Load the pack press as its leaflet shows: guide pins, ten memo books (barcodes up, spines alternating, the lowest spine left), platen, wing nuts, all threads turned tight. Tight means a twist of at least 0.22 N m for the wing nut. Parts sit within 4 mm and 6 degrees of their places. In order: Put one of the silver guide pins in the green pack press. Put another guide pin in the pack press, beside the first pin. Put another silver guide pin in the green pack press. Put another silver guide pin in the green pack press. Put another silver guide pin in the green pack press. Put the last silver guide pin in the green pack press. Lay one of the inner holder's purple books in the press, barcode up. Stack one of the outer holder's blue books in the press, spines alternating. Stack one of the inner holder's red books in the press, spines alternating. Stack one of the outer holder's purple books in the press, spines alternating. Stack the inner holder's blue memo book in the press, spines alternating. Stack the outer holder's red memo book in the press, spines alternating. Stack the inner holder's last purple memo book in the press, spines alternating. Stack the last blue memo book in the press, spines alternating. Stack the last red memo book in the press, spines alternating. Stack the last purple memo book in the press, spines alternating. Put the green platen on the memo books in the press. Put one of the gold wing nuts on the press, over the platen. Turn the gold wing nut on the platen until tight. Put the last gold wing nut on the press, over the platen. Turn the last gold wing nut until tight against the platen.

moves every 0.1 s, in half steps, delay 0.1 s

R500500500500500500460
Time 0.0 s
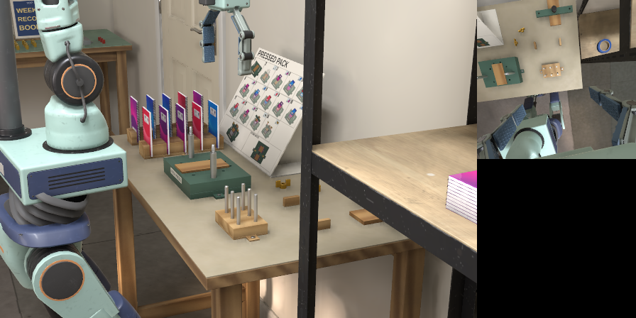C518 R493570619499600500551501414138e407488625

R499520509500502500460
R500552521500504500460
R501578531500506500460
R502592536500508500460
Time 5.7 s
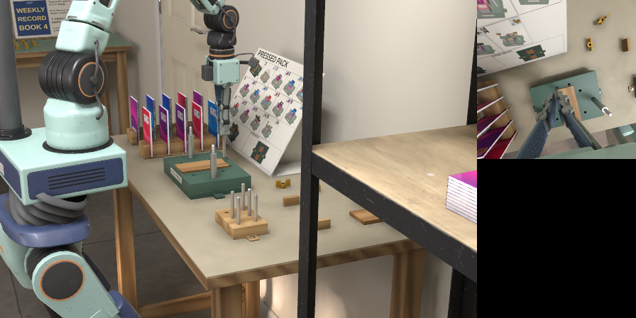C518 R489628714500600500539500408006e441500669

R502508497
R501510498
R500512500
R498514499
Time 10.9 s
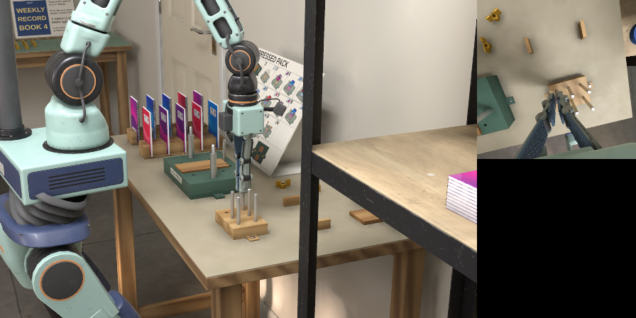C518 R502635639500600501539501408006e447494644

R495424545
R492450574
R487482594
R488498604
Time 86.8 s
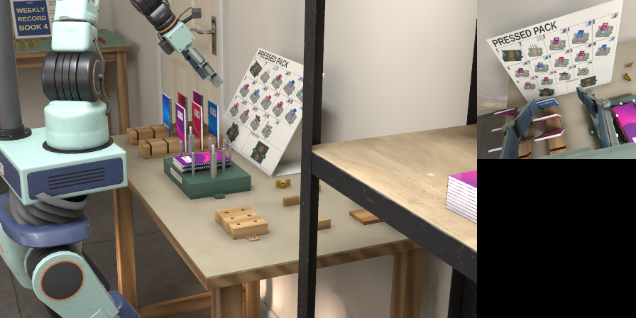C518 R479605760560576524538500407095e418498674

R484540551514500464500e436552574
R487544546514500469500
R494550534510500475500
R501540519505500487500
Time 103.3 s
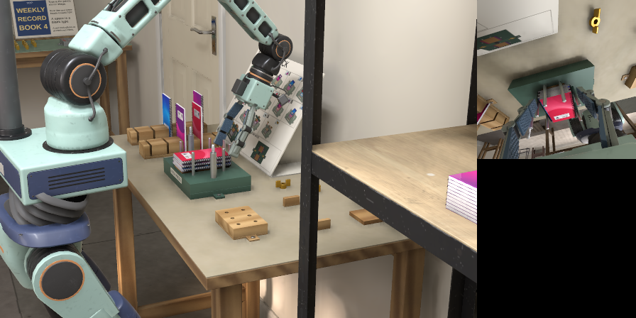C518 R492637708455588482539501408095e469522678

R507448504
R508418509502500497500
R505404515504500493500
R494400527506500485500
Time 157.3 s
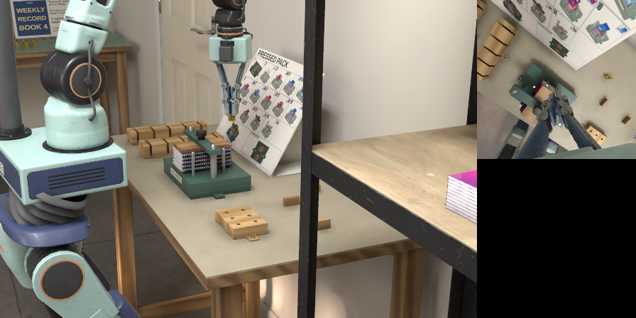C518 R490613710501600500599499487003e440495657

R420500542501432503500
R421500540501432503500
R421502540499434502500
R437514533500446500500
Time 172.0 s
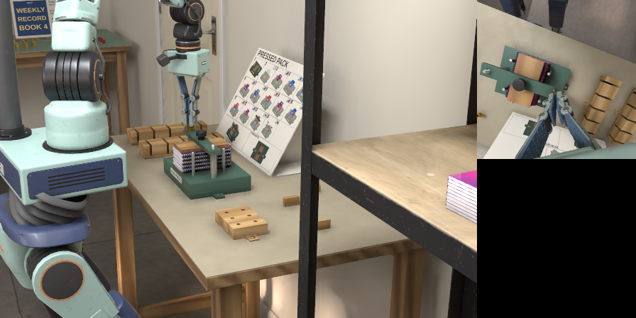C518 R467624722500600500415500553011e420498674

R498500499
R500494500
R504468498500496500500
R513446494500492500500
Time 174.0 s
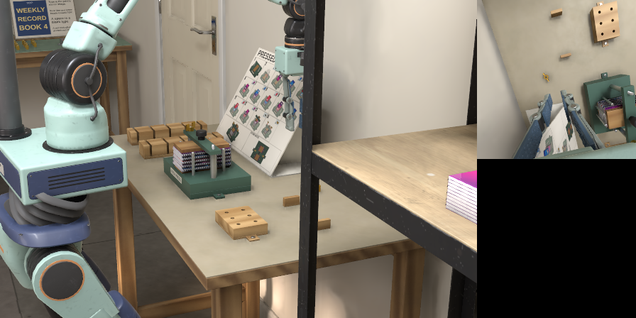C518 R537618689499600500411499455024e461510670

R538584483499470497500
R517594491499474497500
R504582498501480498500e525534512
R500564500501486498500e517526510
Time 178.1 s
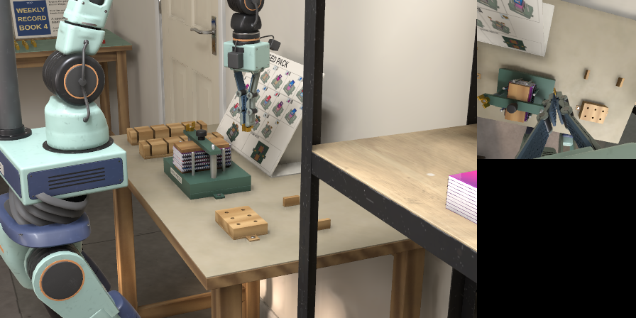C518 R501613683501600500585500448003e439492647

R445500498499436502500
R445500496499434502500
R447500495500436500500
R448506498500440500500
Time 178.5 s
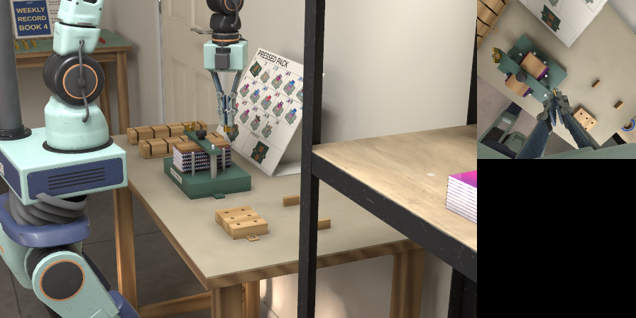C518 R489613682501600500600499495003e431490643

R462524499499458502500
R478540499499474502500
R491530499
R497508501502498501500
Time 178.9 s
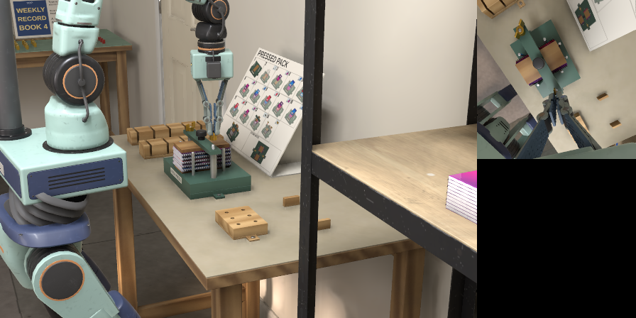C518 R484619682500600500599500517003e432490643

R500500500
R500500500500500500500
R500502500
R502506501
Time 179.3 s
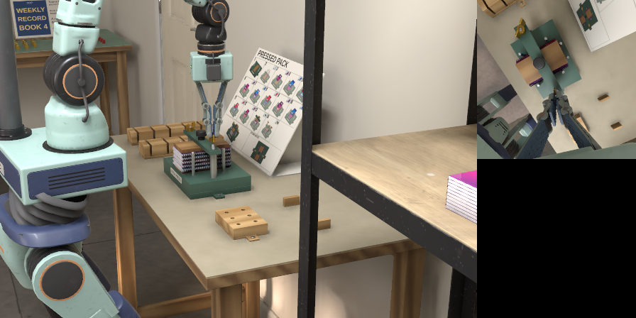C518 R484619682500600500599500517003e432490643

R501512503
R501512503
R499508502
R500510500
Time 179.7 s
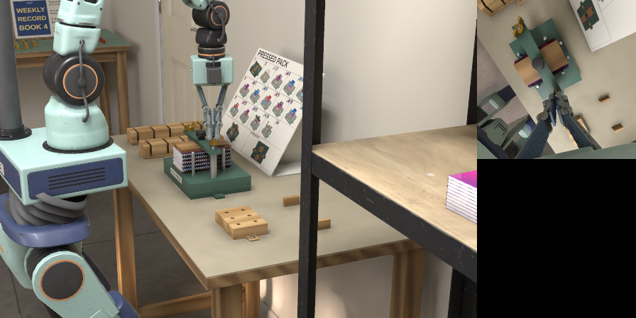C518 R484622682500600500599500517003e434490644

R500512500502508501500
R501512498502546501500
R499506497500586500500
R499506497499606502500
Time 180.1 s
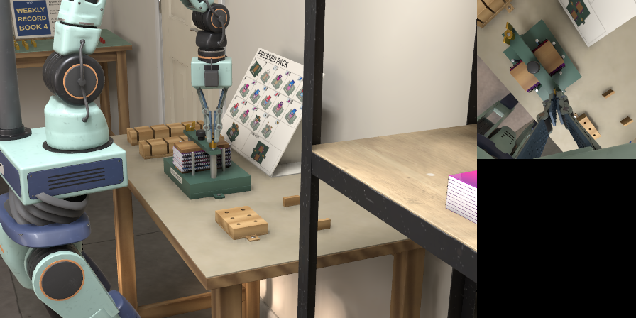C518 R484623682500600501600500493003e435491645

R501506498501606503500
R501506498499606502500
R501506498500610500500
R502504497500610500500
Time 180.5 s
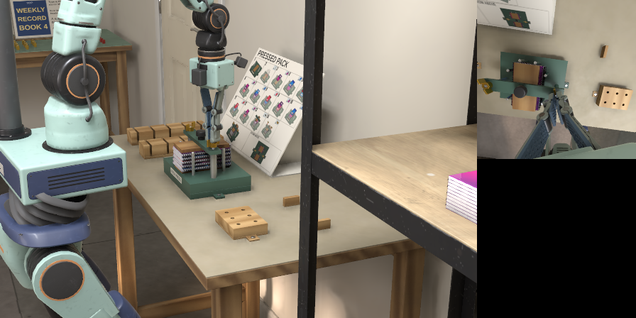C518 R484623682500600501556501417003e433491647

R502504497501608503500
R502502497499610502500
R502502497499604502500
R502502497499562502500
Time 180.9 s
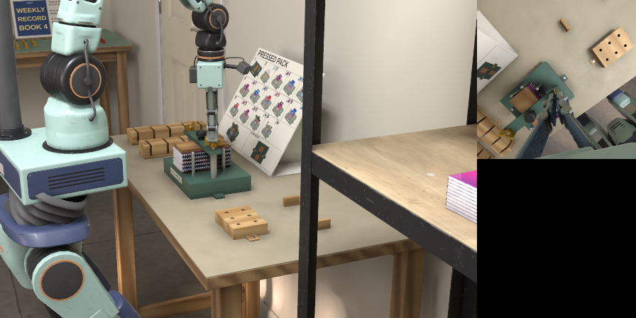C518 R484623683500600501488500401003e433491648

R502502497500522500500
hold
hold
R502502497500500500512
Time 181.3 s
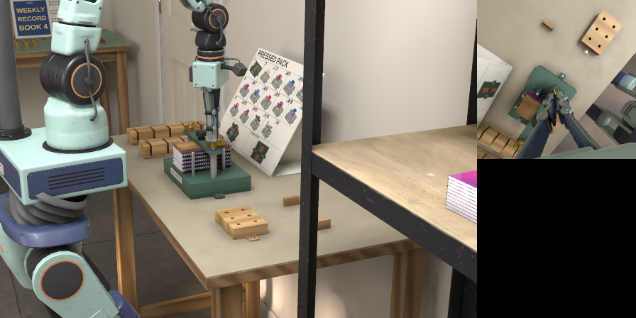C518 R484623683500600501471501404003e432491648

hold
hold
hold
R498498499
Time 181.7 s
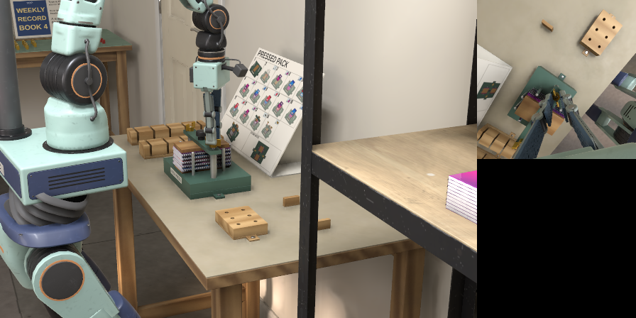C518 R484623682500600501471501404018e433491648

R500488500
R500480500
R500484500
hold
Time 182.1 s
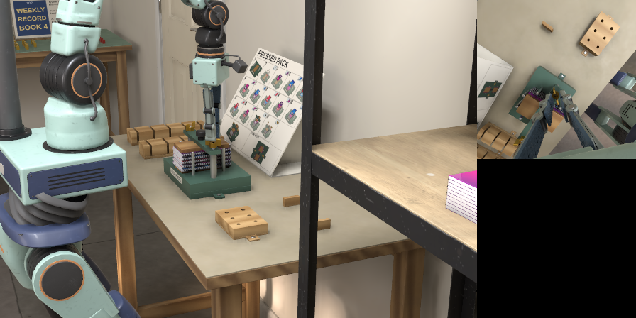C518 R484620682500600501471501404018e431490647

hold
hold
R493502480500500500482
R488506461
R490512469
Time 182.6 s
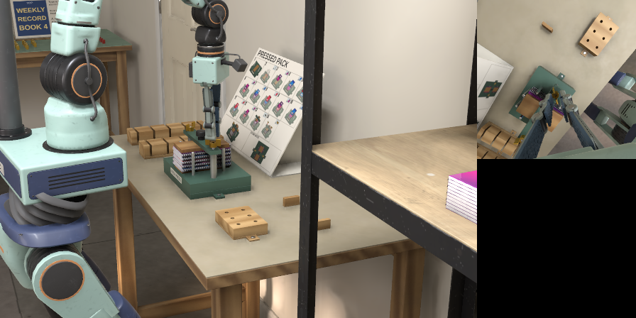C518 R483620679500600501471501404014e429489644

R494518494
R483514518499498502500
R471506534499494502500
R485500547500490500500
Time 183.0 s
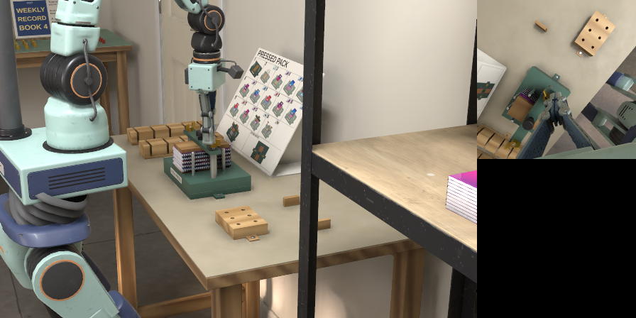C518 R481623678499600501471501404000e430490645

R509500549500490500500
R533500542500490500500
R550500522500490500500
R552500491503492499500
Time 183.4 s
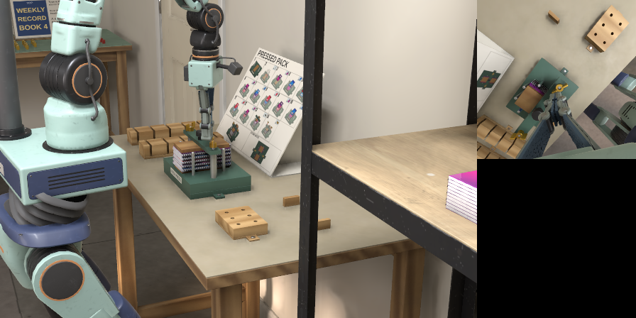C518 R481623687499600500478499402000e433491650

R544500468503492499500
R516502452501492498500
R491500448499490497500
R465500457500490500500
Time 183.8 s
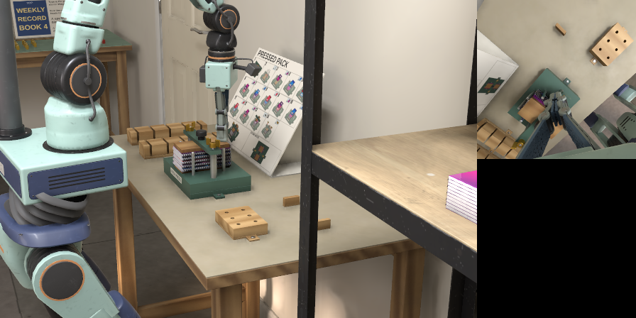C518 R489624681500600501486501401000e435491648

R452500479500492500500
R448502509497490501500
R455500534499490502500
R484500548500492500500
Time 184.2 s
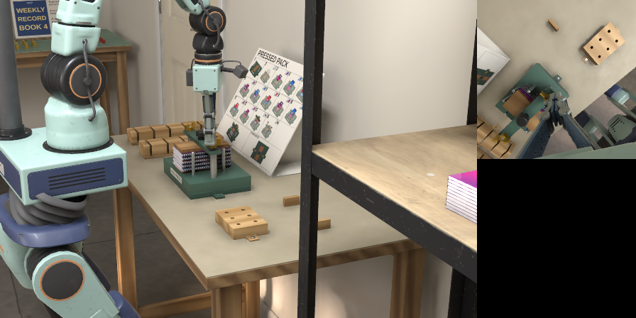C518 R480624679500600501493501400000e430490645

R508500553500490500500
R533500542500490500500
R549502519500490500500
R552500491502492501500
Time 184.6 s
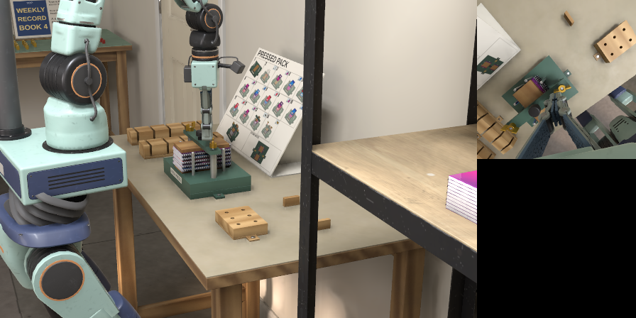C518 R481624688500600500499500400000e433491650

R542500467502492501500
R516502452501492498500
R493500445499490497500
R467500458500490500500
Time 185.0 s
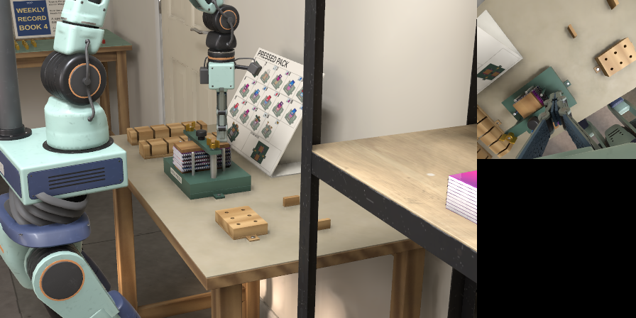C518 R489624681499600501506501400000e436491648

R451500481500492500500
R445502507497492501500
R458500533498490499500
R483500550499490502500
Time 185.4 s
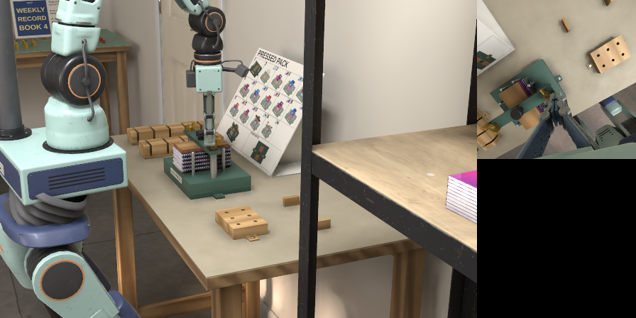C518 R480624679500600501513501401000e430490645

R506500554501490503500
R533502542502490501500
R549502519502492501500
R555500493503492499500
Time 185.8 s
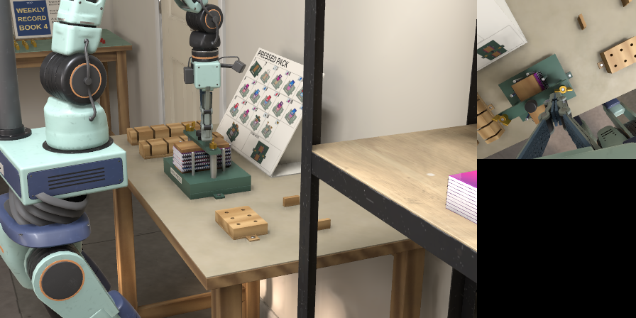C518 R482624688499600500520500402000e436492650

R544500468501490498500
R516500452501490498500
R494500446501492498500
R467500458498492499500
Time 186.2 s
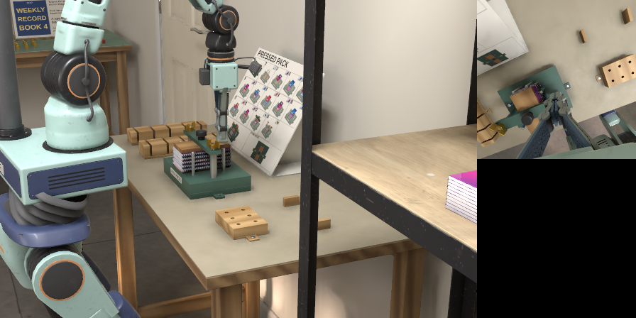C518 R489624683499600501526501404000e437492649

R451500481498490499500
R445502507499490502500
R458500533500492500500
R484500548499492502500
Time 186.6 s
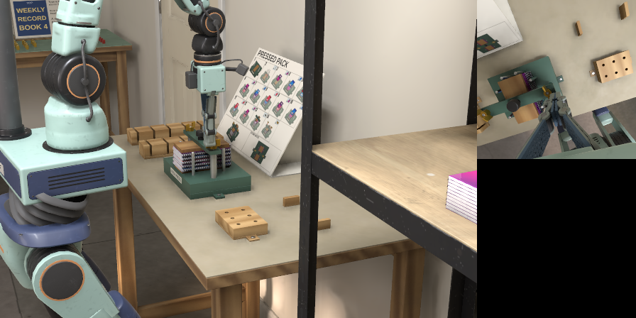C518 R481624678500600501533501405000e431490645

R504500553499490502500
R534502541500490500500
R547500523502490501500
R536488509
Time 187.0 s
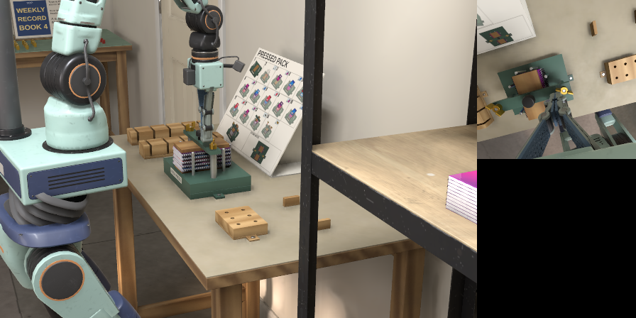C518 R481624687500600500539500408000e434491649

R513480501
R501482498
hold
hold
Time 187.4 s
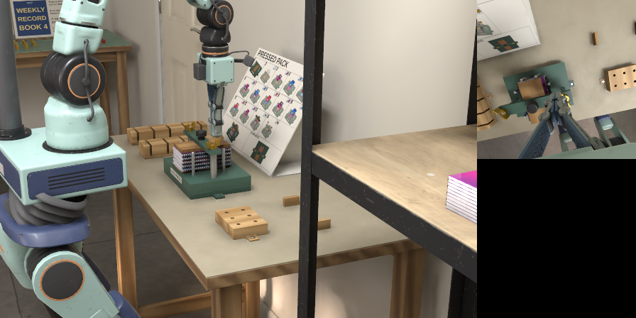C518 R486621688499600501541501409000e435491649

hold
R495500488500492500522
R492500477498486499500
R492502474498484499500
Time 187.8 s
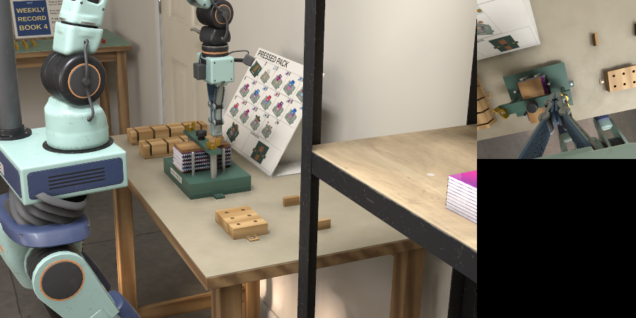C518 R485621687499600501543501410000e435491648

R491506476500486500500
R495512485500492500500
R497516494500496500500
R500514500
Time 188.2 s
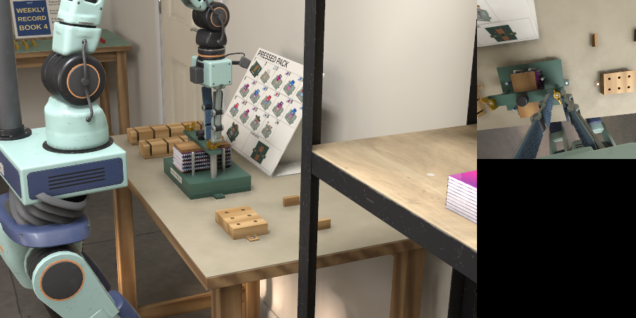C518 R484623683500600500552500415022e434491647

hold
hold
hold
R500500500500500500478
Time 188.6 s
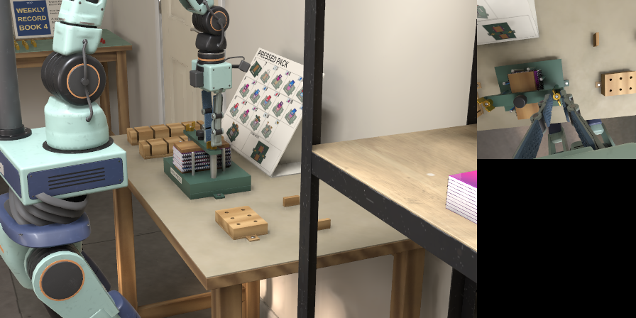C518 R484624683500600500552501415022e435491647

hold
hold
hold
hold
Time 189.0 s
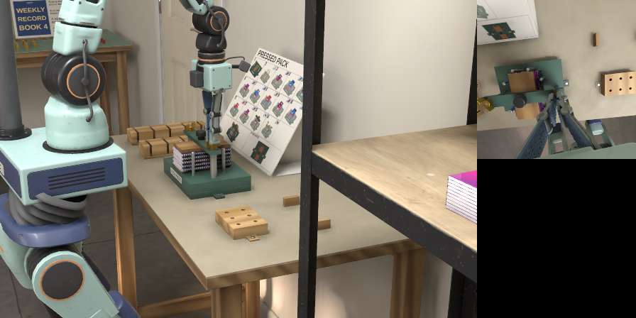C518 R484624682500600500552501415003e435491647

R500498500
R500498500500524500500
R500498500500564500500
R500498500500590500500
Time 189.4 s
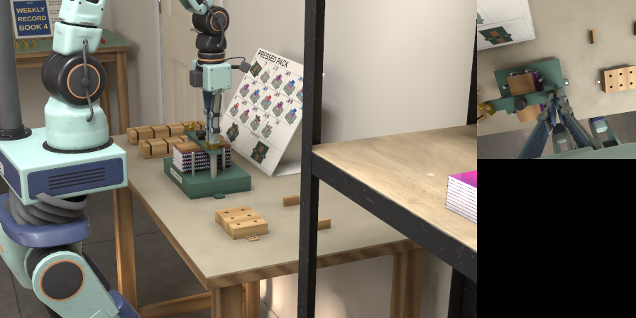C518 R484624683500600500540500408003e435491647

R500498500500598500500
R500498500502600501500
R500498500502600501500
R500498500502602501500
